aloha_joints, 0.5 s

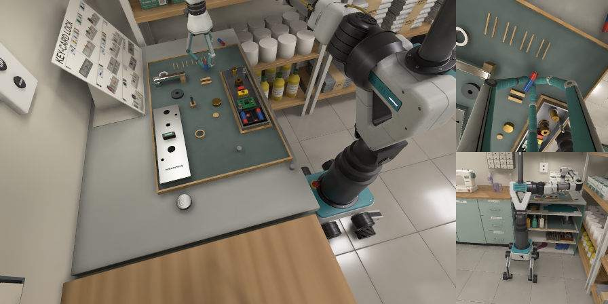R joints 119 82 -90 96 -86 106 22, 488 -466 902, 0 0 -100, -99 12 0, 13, tips 0 -15 200, 9 7 198, -8 7 198. Torso joints 188. Base. Camera 553 309 1466, -7 -53 -84, -97 24 -7
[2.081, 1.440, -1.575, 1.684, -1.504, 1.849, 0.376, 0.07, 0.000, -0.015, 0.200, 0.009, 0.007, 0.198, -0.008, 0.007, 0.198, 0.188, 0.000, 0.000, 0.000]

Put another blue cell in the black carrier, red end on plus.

[2.103, 1.423, -1.551, 1.683, -1.490, 1.895, 0.396, 0.00, 0.000, -0.008, 0.198, 0.008, 0.002, 0.197, -0.007, 0.002, 0.197, 0.188, 0.000, 0.000, 0.000]
